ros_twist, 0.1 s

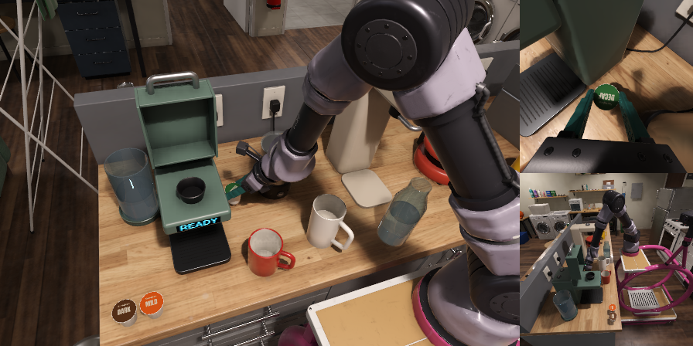R 689 240 974, 44 41 -80, 67 -74 0, 45. Camera 115 397 1661, 64 -26 -72, -32 -95 5

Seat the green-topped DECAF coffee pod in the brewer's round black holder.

twist: {linear: {x: -0.064, y: -0.022, z: 0.201}, angular: {x: 0.00, y: 0.00, z: 0.13}}
gripper: {position: 0.042}
